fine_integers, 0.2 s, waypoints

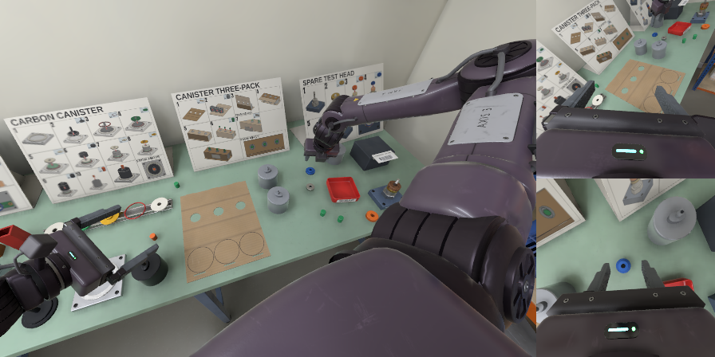R 469 -554 81, 32 -28 -91, -67 -75 0, 56. L 456 49 238, 37 -81 -45, -91 -22 -34, 110. Base. Camera 116 -49 652, 51 -40 -76, -61 -79 0
46917,-55364,8080,27377,-10438,6040,5638,45587,4873,23810,17193,-16615,13646,11000,0,0,0

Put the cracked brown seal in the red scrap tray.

45296,-56096,10710,27063,-11149,5812,5638,45593,4864,23798,17198,-16612,13659,11000,0,5,1
